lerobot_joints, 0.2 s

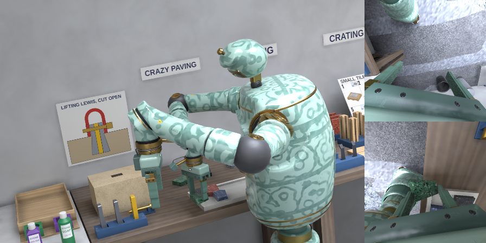R joints 100 26 -109 129 -128 90 38, 330 -77 883, 0 -1 -100, 64 -77 1, 61. L joints 131 76 -101 106 154 -136 82, 418 423 1106, 0 0 -100, 0 100 0, 110. Torso joints 298. Base. Camera 257 1651 1608, 5 -97 -25, -99 -2 -14
{"right_j1.pos": 99.6, "right_j2.pos": 25.7, "right_j3.pos": -109.0, "right_j4.pos": 128.8, "right_j5.pos": -128.3, "right_j6.pos": 90.0, "right_j7.pos": 38.2, "right_grip.pos": 55, "left_j1.pos": 130.7, "left_j2.pos": 76.1, "left_j3.pos": -101.2, "left_j4.pos": 105.6, "left_j5.pos": 154.0, "left_j6.pos": -136.0, "left_j7.pos": 81.9, "left_grip.pos": 100, "t1.pos": 297.8, "forward.pos": 0.0, "left.pos": 0.0, "turn_left.pos": 0.0}

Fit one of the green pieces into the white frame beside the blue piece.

{"right_j1.pos": 99.7, "right_j2.pos": 25.9, "right_j3.pos": -109.0, "right_j4.pos": 129.2, "right_j5.pos": -128.4, "right_j6.pos": 90.0, "right_j7.pos": 38.4, "right_grip.pos": 46, "left_j1.pos": 130.9, "left_j2.pos": 76.1, "left_j3.pos": -101.2, "left_j4.pos": 105.9, "left_j5.pos": 154.2, "left_j6.pos": -136.2, "left_j7.pos": 82.3, "left_grip.pos": 100, "t1.pos": 297.8, "forward.pos": -15.0, "left.pos": -5.3, "turn_left.pos": -3.5}
